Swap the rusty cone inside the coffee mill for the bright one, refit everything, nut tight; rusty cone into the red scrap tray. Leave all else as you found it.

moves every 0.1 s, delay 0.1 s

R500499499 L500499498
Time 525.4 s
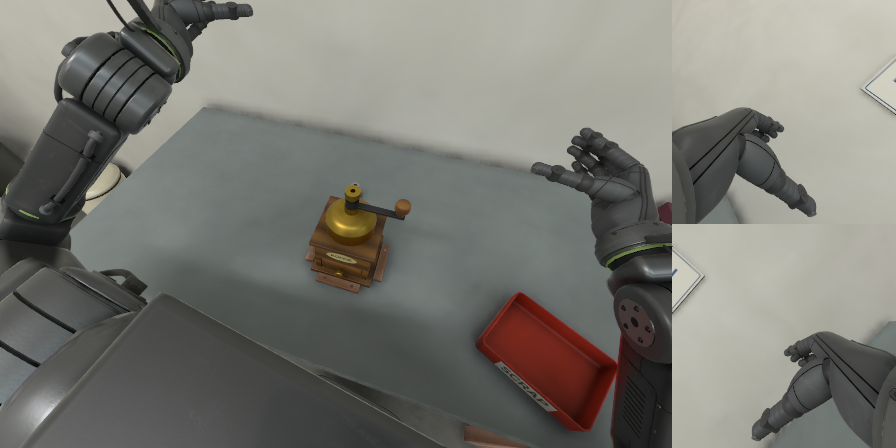C554 R572557321443498582582498557081t513490603i518589604m503590605r489590602l476588586e590616224 L464531368574499567567507426080t513510603i518411604m503411605r489410602l476412586e395581298

R500497499 L500497498
R500492499e500492500 L500491499e500492500
R500484498e500484499 L500484499e500484500
R500476498e500477500 L501476498e500476501
R500470498e502474504 L501470498e499470503
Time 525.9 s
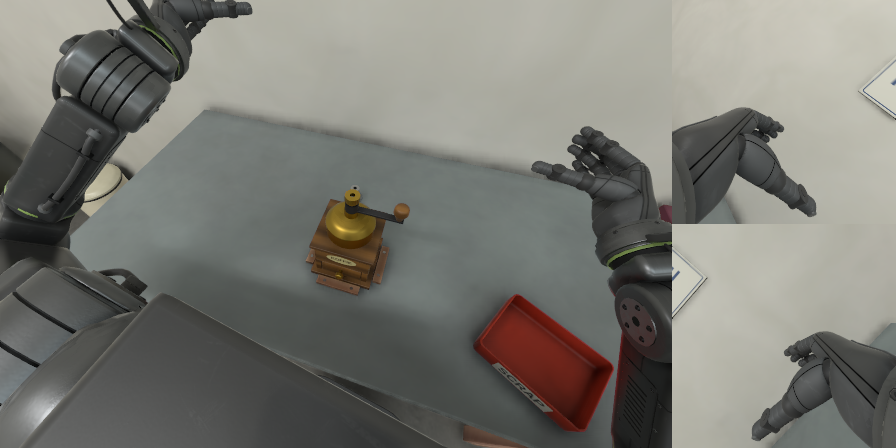C554 R571556321443498582582498557081t513490603i518589604m503590605r489590602l476588586e590617224 L464531369574499567567507426080t513510603i518411604m503411605r489410602l476412586e394582298

R501469499e502473505 L501469498e499469503
R501472499e501474502 L500472499e500473501
R501474499e500475500 L500473499e500475500
R500476498e499475499 L500475498e500476500
R500476498e500476499 L500475498e500476500
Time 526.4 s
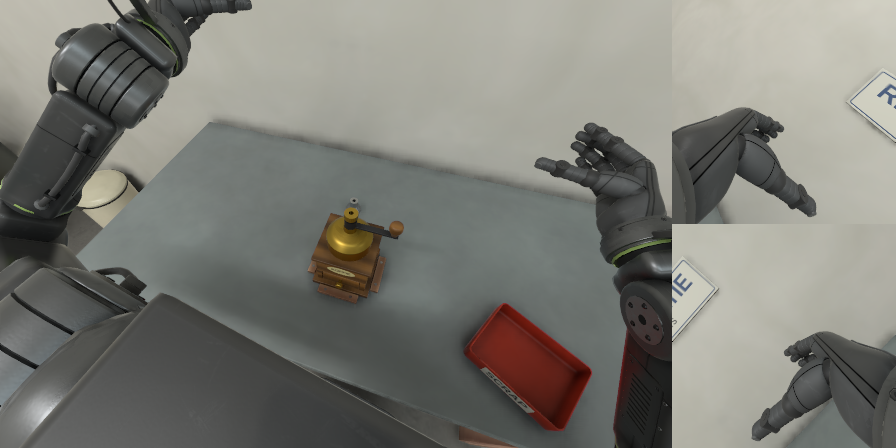C554 R572555321443498582582498557081t513490603i518589604m503590605r489590602l476588586e590617225 L464529369574499567567507426080t513510603i518411604m503411605r489410602l476412586e394581298

R500476498e500476499 L500476498e500477500
R500475499e500476500 L500475499e500475500
R500477499e499476498 L500477499e500477499
R500483499e497479494 L500482498e501482497
R500491498 L500490498
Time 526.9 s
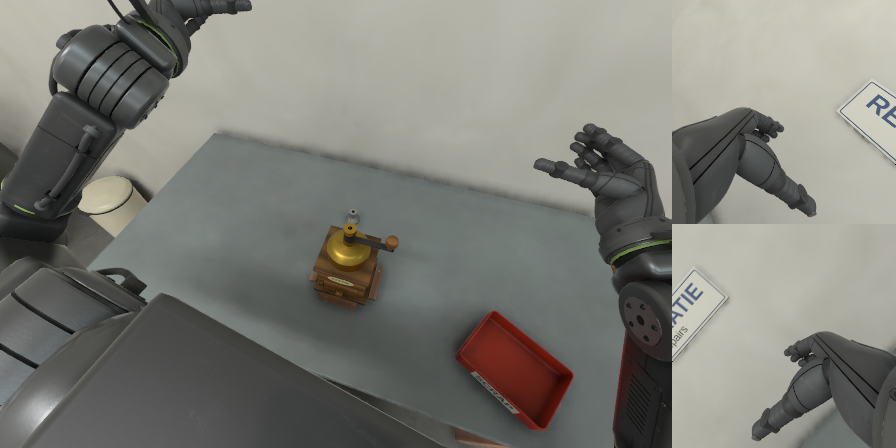C554 R572556321443498582582498557081t513490603i518589604m503590605r489590602l476588586e590617225 L464530369574499567567507426080t513510603i518411604m503411605r489410602l476412586e394581298

hold
hold
hold
hold
hold
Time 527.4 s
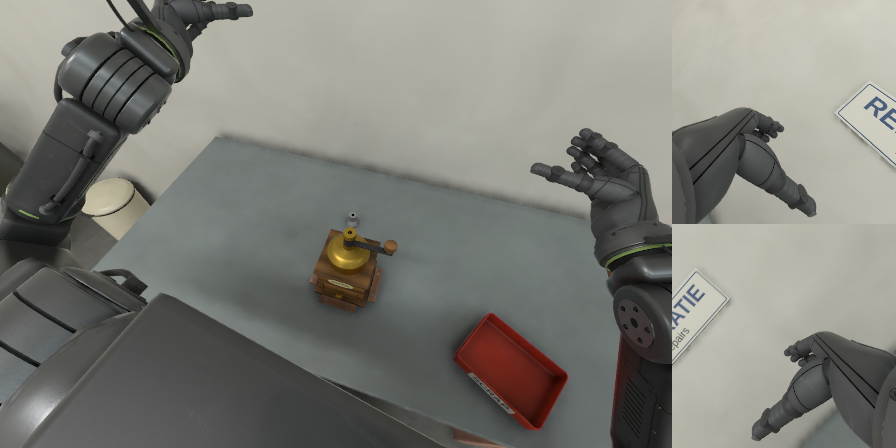C554 R571557321443498582582498557081t513490603i518589604m503590605r489590602l476588586e590616224 L464531369574499567567507426080t513510603i518411604m503411605r489410602l476412586e395581297

hold
B495506500
R501499499 B486515500
B476525500
B468534500
B462540500
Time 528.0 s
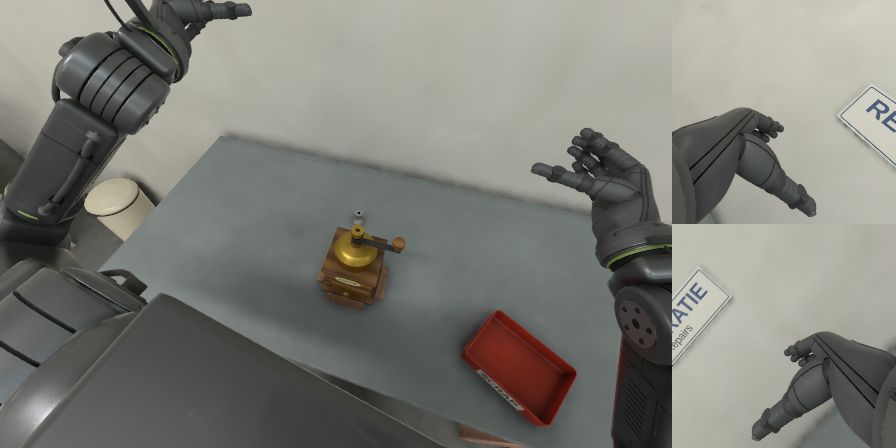C554 R571557320443497582582498557081t513490603i518589604m503590605r489590602l476588586e587616223 L463531368574500567567507426080t513510603i518411604m503411605r489410602l476412586e392581296

B459542500
B460541500
B464538500
B471532500
B478523500
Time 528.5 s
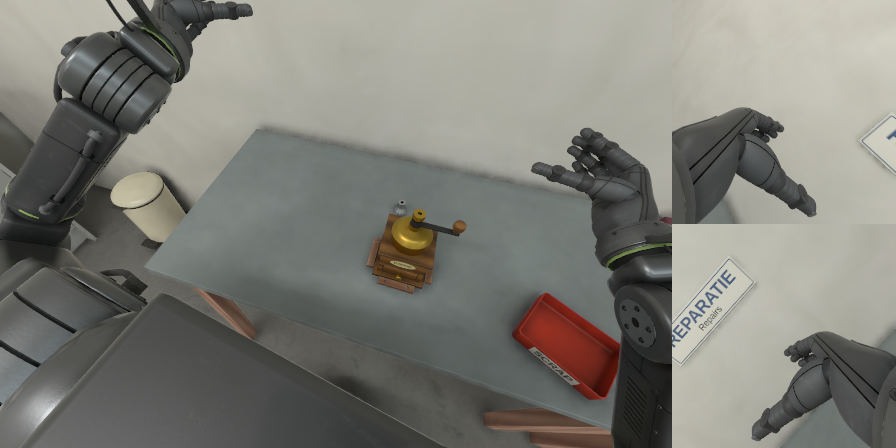C554 R572556321443498582582497557081t513490603i518589604m503590605r489590602l476588586e591616224 L464531369574499567567507426080t513510603i518411604m503411605r489410602l476412586e396581298

B488513500
hold
hold
hold
hold
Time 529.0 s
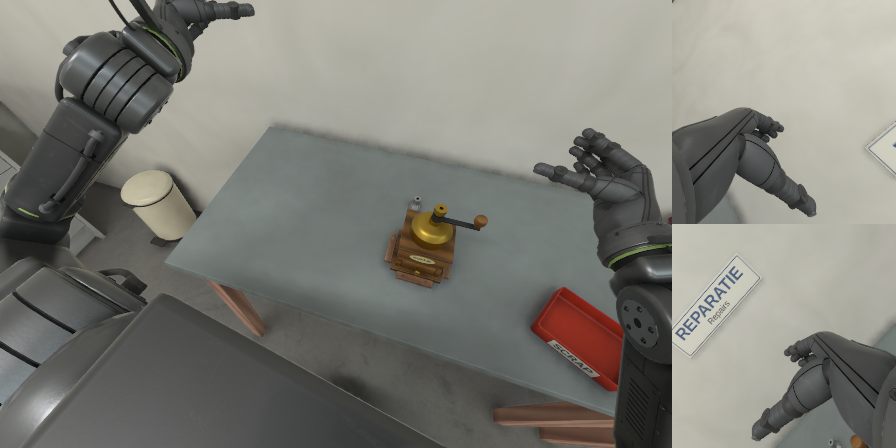C554 R572557321443498582582498557081t513490603i518589604m503590605r489590602l476588586e590616223 L464531368574499567567507426080t513510603i518411604m503411605r489410602l476412586e395580298

hold
hold
hold
hold
hold
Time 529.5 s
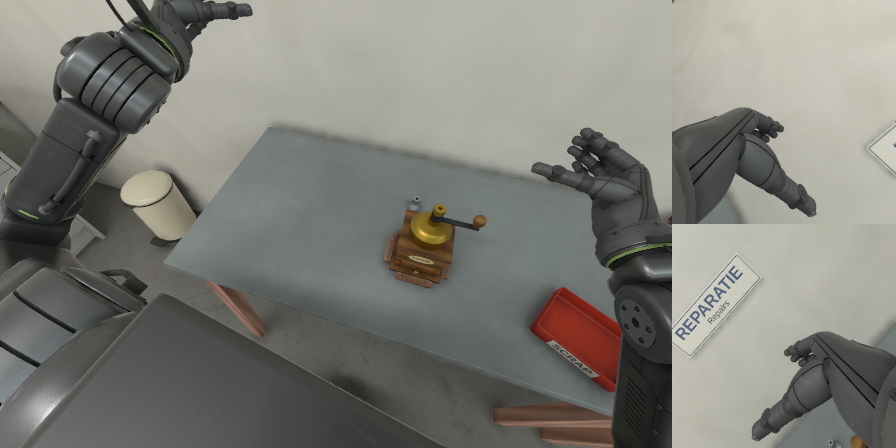C554 R572557321443498582582498557081t513490603i518589604m503590605r489590602l476588586e590616224 L464531369574499567567507426080t513510603i518411604m503411605r489410602l476412586e395581298

Li499500500m500504500r500501500
Li498500500m500524497r500515501l500505502
Li496500500m501545480r500540492l503528506
Li496500500m501545466r502553468l506550491
Lm501527462r502539454l506548467
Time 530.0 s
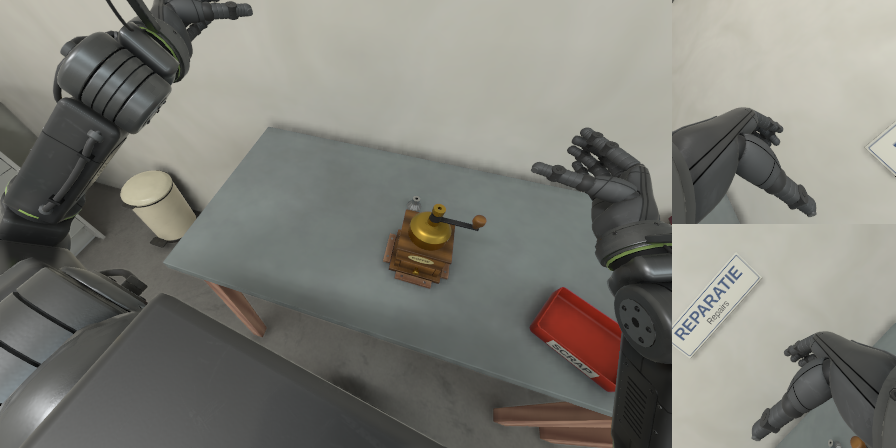C554 R572557321443498582582498557081t513490603i518589604m503590605r489590602l476588586e590616224 L464531368574499567567507426074t513510603i516411604m504436601r489428602l477421589e395581297

Lm501510476l502528462
Ll501505473
Lm500501497l500499492
Lr500500498l501500498
Ri499500500m500496500r500499500 Lm500500499l501500498
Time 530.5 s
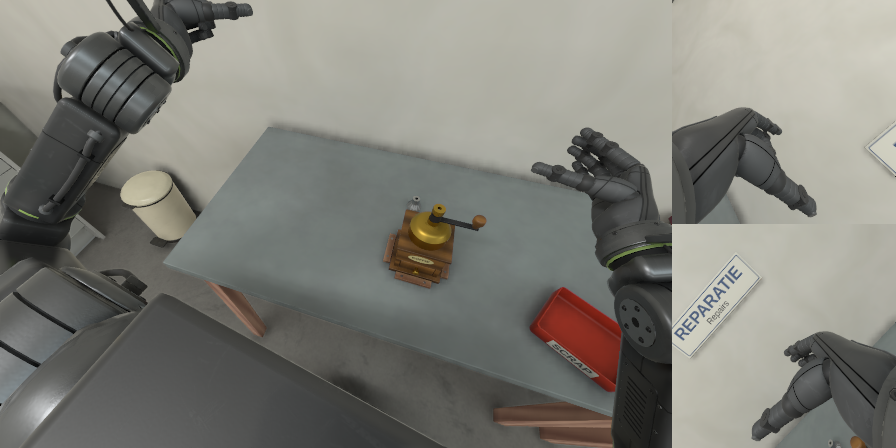C554 R572557321443498582582498557081t513490603i518589604m503590605r489590602l476588586e590616224 L464531368574499567567507426060t513511603i513412604m505464563r491467557l482468552e395581297

Ri498500500m500476497r500485501l500495502 Ll500499498
Ri496500500m501455480r501459492l502472506 Ll500499498
Ri496500500m502455466r502447467l506450491
Rm501472462r502462457l506452467
Rl502474462
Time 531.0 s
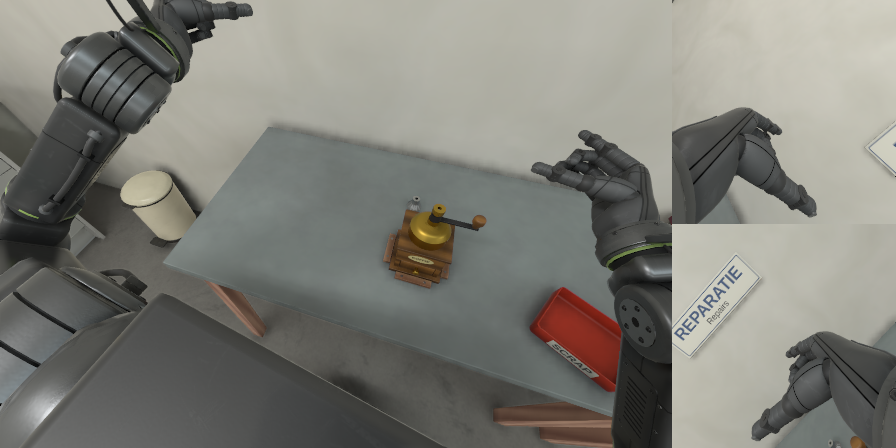C554 R572557321443498582582498557063t513490603i514589604m504541580r491540583l481548586e590616224 L464531368574499567567507426060t513511603i513412604m505463563r491467555l482467550e395581297

Rr501498485l501495473
Rm500500497r500499494l501500491
Rt500502501i500498501r500500495l501500496
R499501499498500499500t500507501i500492501l500500498
R498503500496500497500t500511501i500488501
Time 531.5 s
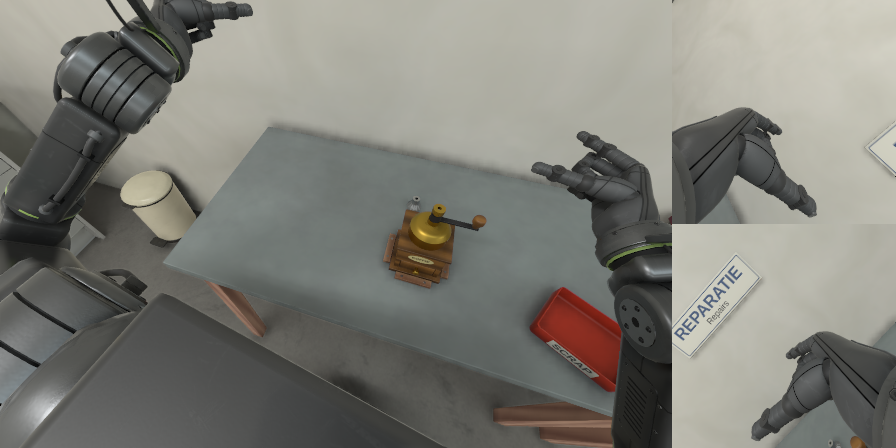C554 R572557321443498582582498557059t513490603i513587605m505537563r492534556l482532551e590616224 L464531368574499567567507426060t513511603i513412604m505463563r491467555l482467550e395581297

R496506503492500494500t500512501i500489500
R494509506488500491500i500496500
R492511507484500489500i500498500
R492512508482500488500t500496499i500494500
R491513508482500487500t500516500i501476497m500500498r500500498l500500498e522476524
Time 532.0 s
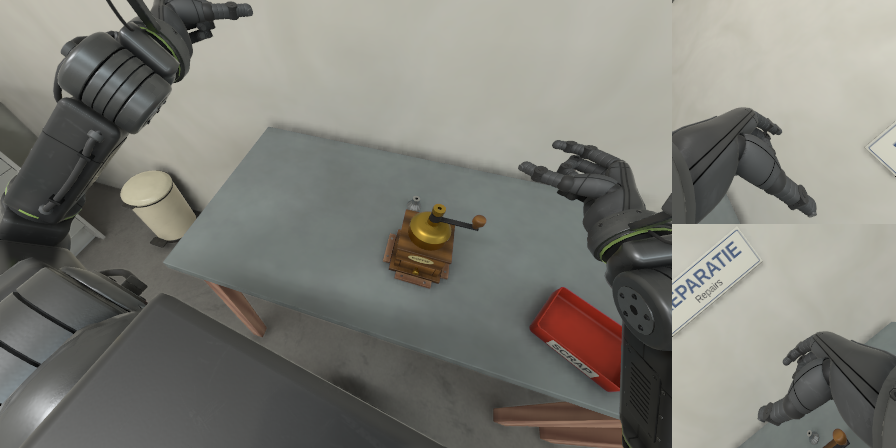C554 R569561324444518581582498557040t513503605i513574606m505537563r492534555l482533550e594613229 L464531369574499567567507426060t513511603i513412604m505463563r491467555l482467550e394581297

R491513508482499487500t500502500i499500500m500500499r500500501l501500500e528468524
R489512508482499487500t500499499r500500501e541451521
R489512508482499487500t500496499i500511501m500500501r500500501l500500501e554425519
R491513509482500487500t500498499i500505500e555403518
R494515508481501488500e543397519
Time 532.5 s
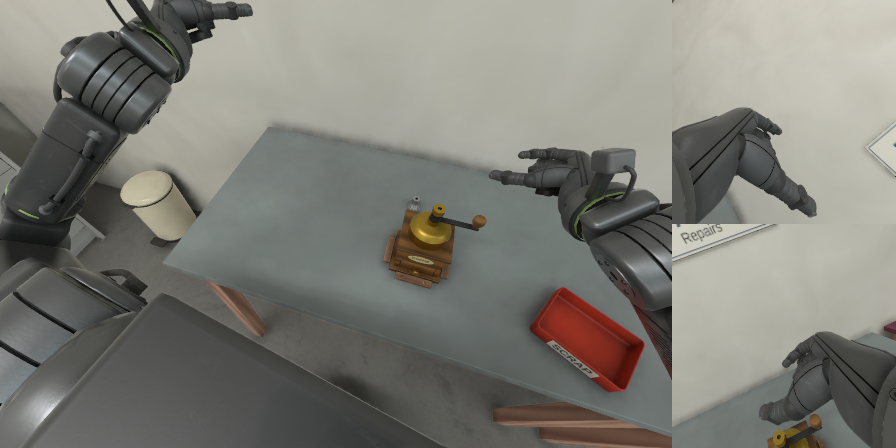C554 R563568328450551570581497559036t513506605i513572606m505537562r492534556l482533550e609594239 L464531368574499567567507426060t513511603i513412604m505463563r491467555l482467550e394581297

R495515508481501488500t500499500e524402522
R494514508481500488500e507412525
R493513509481500487500e495423528 Le501499500
R492513509481500487500e487433529
R492513509481500487500e478442531
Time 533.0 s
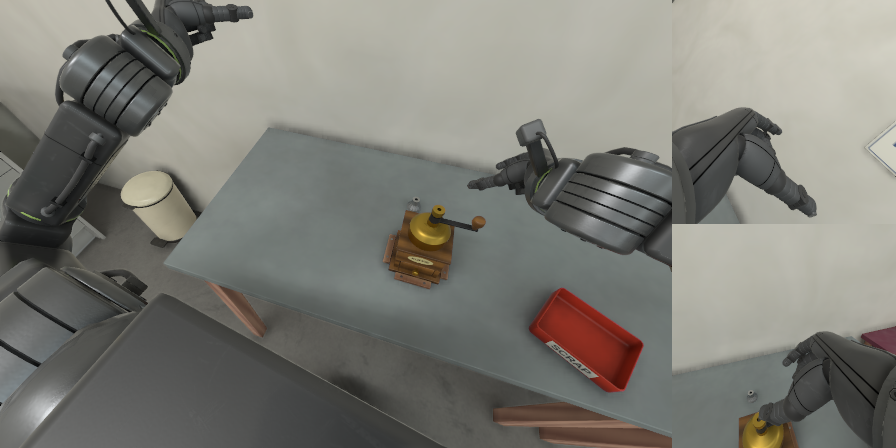C554 R561577332463577552581499559038t513505605i513573606m505537562r492534556l482533550e619554250 L464532368574499567567507426060t513511603i513412604m505463563r491467555l482467550e395582297

R491513510482500487500e473450531
R490513510482500487500e469457531
R490514509482500487500e465463531
R490514509482500487500e462468530
R490515510482500487500e459472529
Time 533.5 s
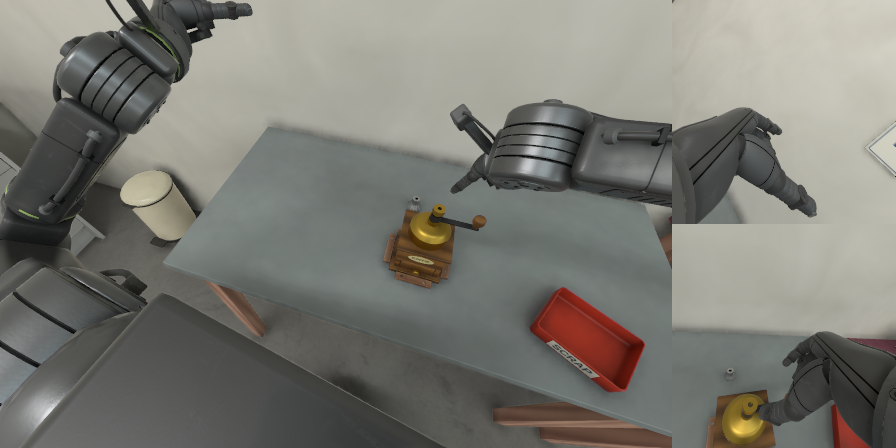C554 R557584336481594527581499559038t513505605i513573606m505537562r492534556l482533550e607531263 L464531368574499567567507426060t513511603i513412604m505463563r491467555l482467550e395581297

R490514510482500488500e458477527
R491513509484500489500e458483525
R493510506487500491500e466489519
R495507504491500493500e475494513
Re485497508
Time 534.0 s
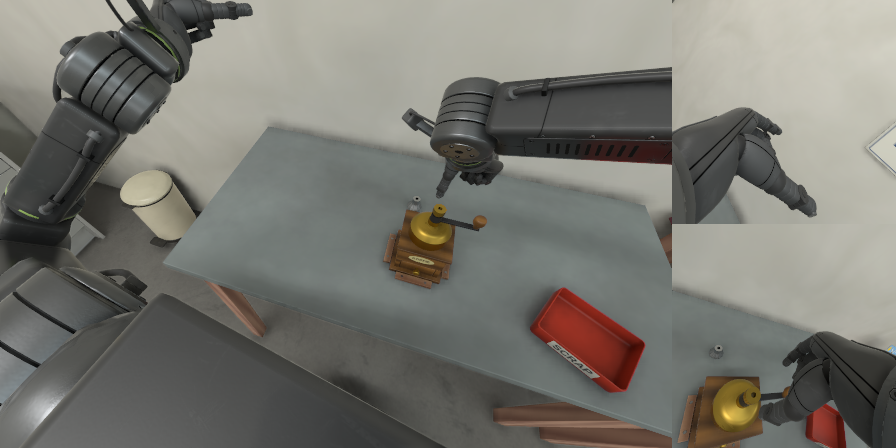C554 R554590340498600503581500559038t513505605i513573606m505537562r492534556l482533550e590521275 L464531368574499567567507426060t513511603i513412604m505463563r491467555l482467550e395581297

hold
hold
R500500498
hold
hold
hold
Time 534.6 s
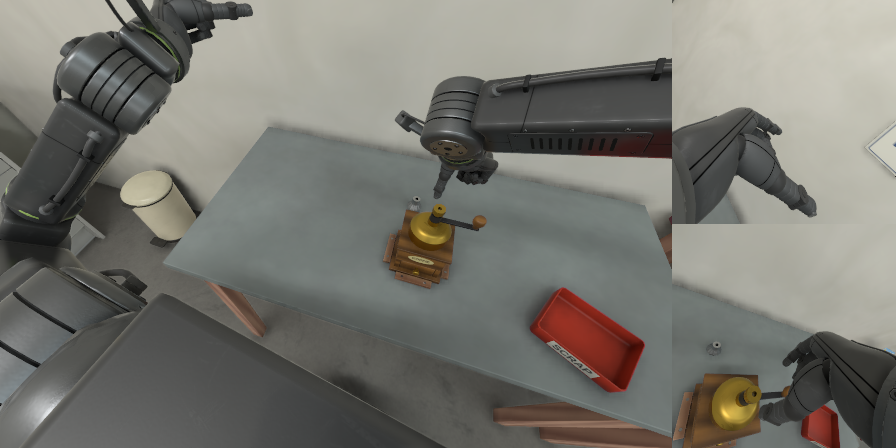C554 R553591340500600500581500559038t513505605i513573606m505537562r492534556l482533550e586520277 L464531368574499567567507426060t513511603i513412604m505463563r491467555l482467550e395581297

hold
R501499497
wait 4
L502501499
L508505500499502502500
L516511502497505504500e504501506
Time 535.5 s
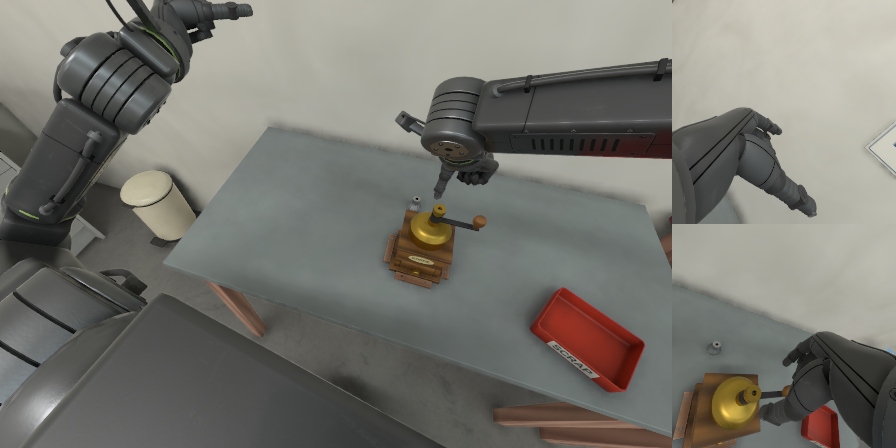C554 R553591340500600500581500559038t513505605i513573606m505537562r492534556l482533550e586520277 L464531368574499567567507426060t513511603i513412604m505463563r491467555l482467550e395581297

L526518504495509507500e507502510
L535526505494512509500e510504512
L544534505493516512500e511502514
L552540502492519514500e513501517
L558546498492521516500e515499520
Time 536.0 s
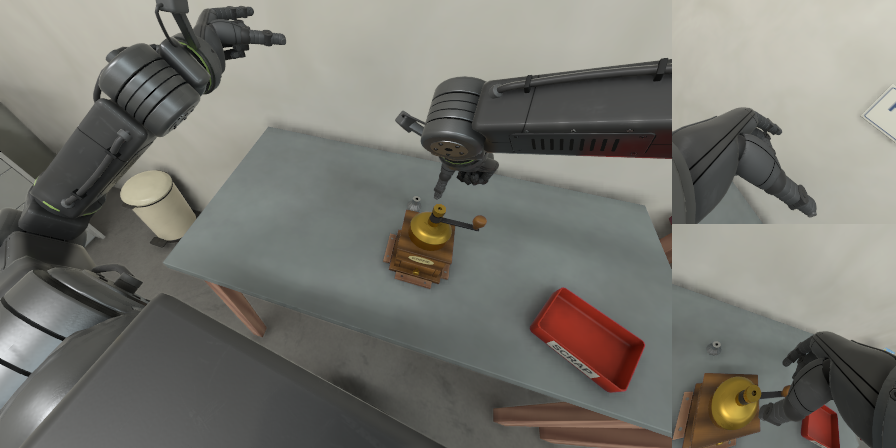C554 R553591340500600500581500559038t513505605i513573606m505537562r492534556l482533550e586520277 L477541370582512555555508417060t513511603i513412604m505463563r491467555l482467550e398582301

L562550493492523517500e516498521
L562554488493525518500e516496521
L560556483494526519500e516493522
L555557478495526520500e515491521
L548557475496525520500e516488521
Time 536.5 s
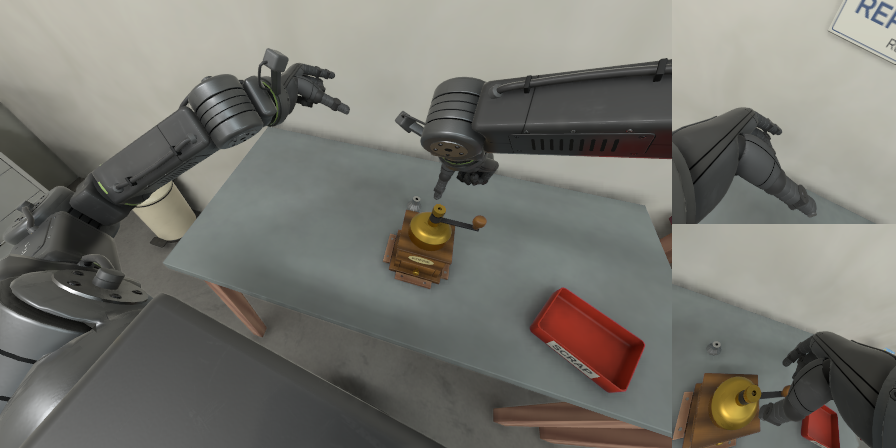C554 R553591340500600500581500559038t513505605i513573606m505537562r492534556l482533550e586520277 L504565367589540522520508402060t513511603i513412604m505463563r491467555l482467550e405581311

L540556474497524519500e514488519
L532554475498522518500e513488517
L523549478499520516500e512488515
L516543480499517515500e510488513
L510537484499513512500e508489511
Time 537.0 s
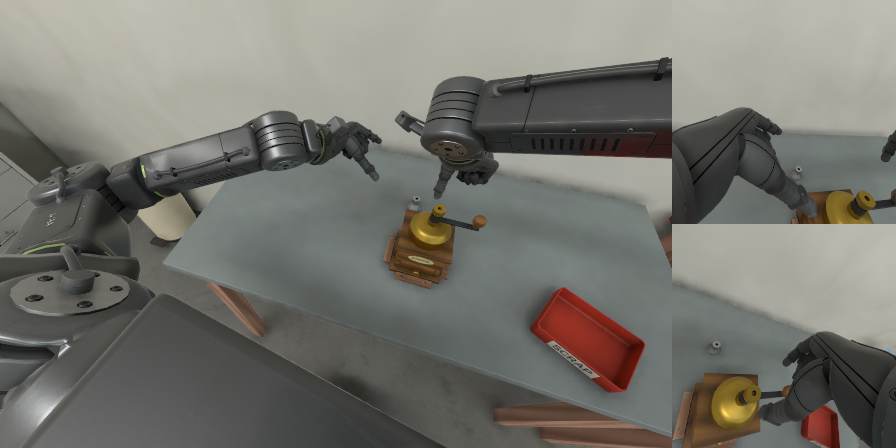C554 R553591340500600500581500559038t513505605i513573606m505537562r492534556l482533550e586520276 L521591355576564490483504402060t513511603i513412604m505463563r491467555l482467550e411577318

L506528487500510510500e507490509
L503520491500507507500e505494506
L501510494500504504500
L500504497500502502500
hold
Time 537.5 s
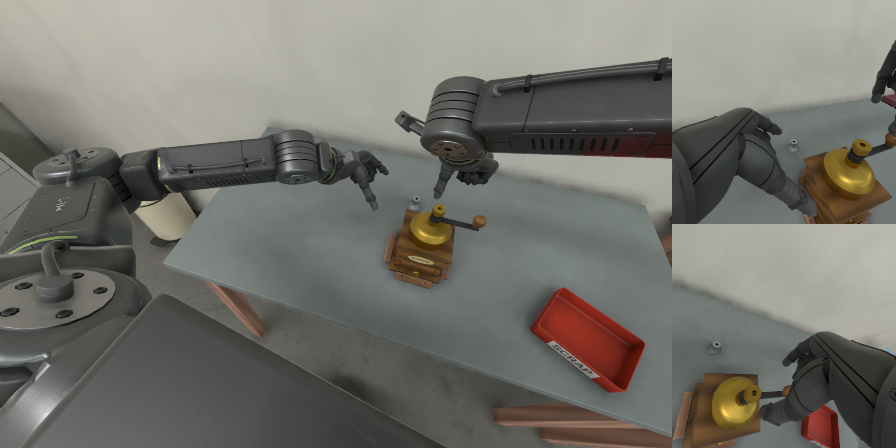C554 R553591340500600500581500559038t513505605i513573606m505537562r492534556l482533550e586520276 L523604350564574479468500405060t513511603i513412604m505463563r491467555l482467550e413573322

hold
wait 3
L501499497
hold
L501499497
hold
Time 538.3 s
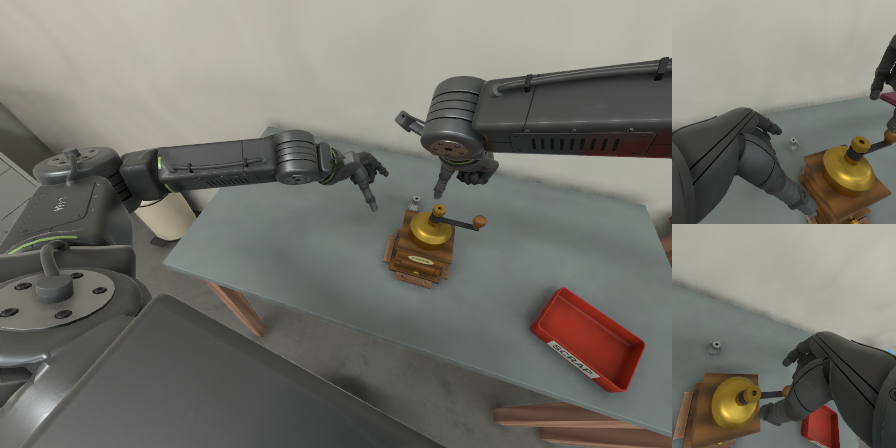C554 R553591340500600500581500559038t513505605i513573606m505537562r492534556l482533550e586520276 L523604350563574478468500405060t513511603i513412604m505463563r491467555l482467550e414573322

hold
R500504498500502500500t500501500e496501503 L505505497t500498501i500502501
R500510498500505500500t500504500i500494500e491500505 L511513495t500495501i500503501
R500519499500511500500i500491500e484501509 L522526492
R501526499500516500500t500504500i500497500e478504513 L530536490t500486503i500514503m500500499r500500499
R501529499500519500500t500503500i500496500e474507515 L535543488t500499500i500501500m500500499r500499500
